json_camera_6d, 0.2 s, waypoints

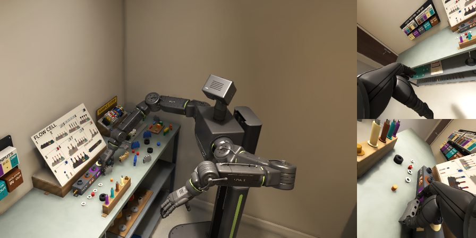R -413 284 1755, -8 87 49, -63 34 -70, 29, tips 13 10 105, 13 67 106, 6 37 62, -8 34 56, -18 32 50. L -10 338 1111, -8 86 50, 97 -4 22, 81, tips 13 10 103, 18 -89 104, 3 -90 105, -11 -90 102, -24 -88 86. Base. Camera 1193, 8 -87 -49
{"right": {"position": [-0.413, 0.284, 1.755], "rotation": [0.775, 0.364, -0.517, -0.627, 0.339, -0.701], "gripper": 0.029, "thumb": [0.013, 0.010, 0.105], "index": [0.013, 0.067, 0.106], "middle": [0.006, 0.037, 0.062], "ring": [-0.008, 0.034, 0.056], "little": [-0.018, 0.032, 0.050]}, "left": {"position": [-0.010, 0.338, 1.111], "rotation": [-0.210, -0.501, 0.839, 0.974, -0.037, 0.222], "gripper": 0.081, "thumb": [0.013, 0.010, 0.103], "index": [0.018, -0.089, 0.104], "middle": [0.003, -0.090, 0.105], "ring": [-0.011, -0.090, 0.102], "little": [-0.024, -0.088, 0.086]}, "base": [0.000, 0.000, 0.000]}

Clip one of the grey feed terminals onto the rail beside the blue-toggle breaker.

{"right": {"position": [-0.413, 0.284, 1.755], "rotation": [0.774, 0.364, -0.517, -0.628, 0.339, -0.701], "gripper": 0.012, "thumb": [0.013, 0.016, 0.104], "index": [0.013, 0.062, 0.105], "middle": [0.006, 0.037, 0.061], "ring": [-0.009, 0.033, 0.055], "little": [-0.017, 0.032, 0.050]}, "left": {"position": [-0.010, 0.338, 1.111], "rotation": [-0.210, -0.501, 0.840, 0.974, -0.036, 0.223], "gripper": 0.081, "thumb": [0.013, 0.010, 0.103], "index": [0.018, -0.089, 0.104], "middle": [0.003, -0.090, 0.105], "ring": [-0.011, -0.090, 0.102], "little": [-0.024, -0.088, 0.086]}, "base": [0.000, 0.000, 0.000]}
